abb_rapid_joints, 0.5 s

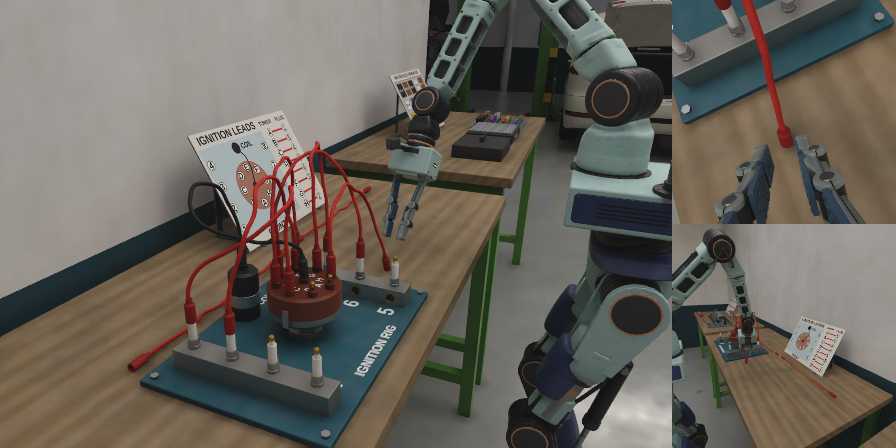R joints 28 40 39 128 16 12 -93, 429 166 909, 10 46 -88, 98 -20 0, 24. Torso joints 417. Base. Camera 98 1188 1328, 39 -85 -36, -91 -42 0
MoveAbsJ [28.2,40.5,38.7,127.5,16.3,12.3,-92.7], vmax, fine, tool0;
g_MoveTo 23.7;
Set_torso [416.5];
Set_base [0.0,0.0,0.0];

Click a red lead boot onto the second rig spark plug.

MoveAbsJ [24.7,50.2,36.3,125.1,14.4,5.0,-93.7], vmax, fine, tool0;
Set_base [0.2,-0.2,0.0];
